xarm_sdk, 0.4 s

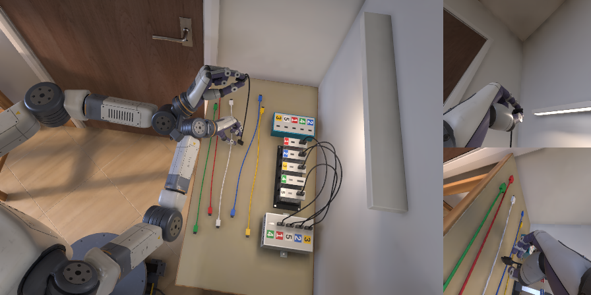R 732 -292 846, 5 -68 -73, 100 7 0, 25, tips 15 26 124, 23 67 125, 7 66 125, -10 40 67, -21 39 60. L 669 -296 1296, 61 -79 1, -34 -28 -90, 0, tips 15 -41 124, 16 -60 125, 7 -45 63, -10 -43 56, -22 -42 51. Base. Camera 207 -480 2000, 37 17 -91, 50 -86 4
right.set_servo_cartesian([732.3, -291.6, 846.3, 179.7, 42.9, 93.8])
right.set_gripper_position(225)
right.move_thumb(14.9, 26.4, 124.5)
right.move_index(23.5, 67.3, 125.2)
right.move_middle(6.6, 66.4, 125.3)
right.move_ring(-9.8, 40.4, 66.6)
right.move_little(-21.3, 39.3, 59.6)
left.set_servo_cartesian([669.4, -295.8, 1296.2, -89.4, -26.2, -142.8])
left.set_gripper_position(0)
left.move_thumb(14.7, -40.8, 123.8)
left.move_index(15.8, -60.4, 125.1)
left.move_middle(6.9, -44.7, 62.8)
left.move_ring(-10.2, -43.1, 56.0)
left.move_little(-21.8, -41.8, 50.9)
base.move(0.0, 0.0, 0.0)

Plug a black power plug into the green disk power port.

right.set_servo_cartesian([738.7, -306.9, 830.0, 179.6, 43.4, 88.3])
right.set_gripper_position(67)
right.move_thumb(15.5, 37.2, 122.4)
right.move_index(23.5, 61.7, 124.7)
right.move_middle(6.1, 61.1, 124.3)
right.move_ring(-9.8, 40.4, 64.5)
right.move_little(-21.3, 39.3, 58.1)
left.set_servo_cartesian([669.6, -295.7, 1296.2, -89.3, -26.2, -142.8])
left.move_thumb(15.7, -47.9, 120.8)
left.move_index(17.3, -51.9, 121.8)
left.move_middle(6.9, -44.8, 63.0)
left.move_ring(-10.7, -42.6, 55.6)
left.move_little(-20.9, -40.9, 51.5)
base.move(0.0, -0.1, 0.0)
